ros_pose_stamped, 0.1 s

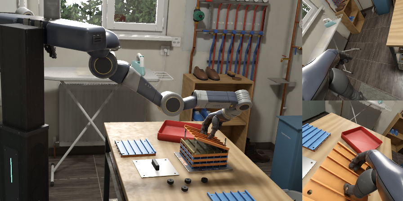R 472 -485 131, -25 23 -94, 67 74 0, 42, tips 15 18 124, 24 75 125, 6 75 125, -10 41 66, -21 39 60. L 335 358 363, 0 0 -100, -100 0 0, 96, tips 15 12 123, 21 -106 124, 4 -106 125, -13 -107 122, -28 -104 102. Base. Camera -1060 -1127 746, 82 50 -28, 54 -84 6
right_pose: {position: {x: 0.4715, y: -0.4852, z: 0.1307}, orientation: {x: -0.355, y: -0.919, z: -0.063, w: 0.160}}
right_gripper: {position: 0.0416}
right_thumb: {thumb_x: 0.0150, thumb_y: 0.0185, thumb_z: 0.1243}
right_index: {index_x: 0.0242, index_y: 0.0752, index_z: 0.1254}
right_middle: {middle_x: 0.0060, middle_y: 0.0749, middle_z: 0.1250}
right_ring: {ring_x: -0.0101, ring_y: 0.0406, ring_z: 0.0663}
right_little: {little_x: -0.0214, little_y: 0.0392, little_z: 0.0596}
left_pose: {position: {x: 0.3355, y: 0.3577, z: 0.3635}, orientation: {x: 0.707, y: -0.707, z: 0.000, w: 0.001}}
left_gripper: {position: 0.0960}
left_thumb: {thumb_x: 0.0150, thumb_y: 0.0120, thumb_z: 0.1231}
left_index: {index_x: 0.0211, index_y: -0.1057, index_z: 0.1242}
left_middle: {middle_x: 0.0040, middle_y: -0.1062, middle_z: 0.1253}
left_ring: {ring_x: -0.0125, ring_y: -0.1069, ring_z: 0.1215}
left_little: {little_x: -0.0281, little_y: -0.1044, little_z: 0.1022}
base: {forward: 0.0000, left: 0.0000, turn_left: 0.000}

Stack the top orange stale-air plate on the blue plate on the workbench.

right_pose: {position: {x: 0.4709, y: -0.4848, z: 0.1281}, orientation: {x: -0.356, y: -0.918, z: -0.064, w: 0.161}}
right_gripper: {position: 0.0330}
right_thumb: {thumb_x: 0.0150, thumb_y: 0.0235, thumb_z: 0.1243}
right_index: {index_x: 0.0242, index_y: 0.0702, index_z: 0.1254}
right_middle: {middle_x: 0.0060, middle_y: 0.0709, middle_z: 0.1250}
right_ring: {ring_x: -0.0102, ring_y: 0.0406, ring_z: 0.0665}
right_little: {little_x: -0.0213, little_y: 0.0393, little_z: 0.0600}
left_pose: {position: {x: 0.3356, y: 0.3573, z: 0.3635}, orientation: {x: 0.707, y: -0.707, z: 0.000, w: 0.002}}
base: {forward: -0.0001, left: -0.0002, turn_left: 0.000}
